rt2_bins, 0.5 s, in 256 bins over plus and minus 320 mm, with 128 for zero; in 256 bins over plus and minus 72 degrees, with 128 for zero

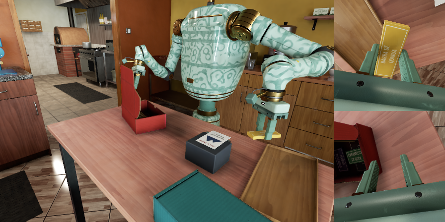R 410 -194 139, 35 22 -91, -4 -97 -25, 40. L 218 515 119, -2 1 -100, -35 -94 -1, 36. Base. Camera 788 832 414, -47 -80 -37, -86 50 2

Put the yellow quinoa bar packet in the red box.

0 128 128 128 128 128 128 162 152 90 127 128 128 137 177 128 128 128
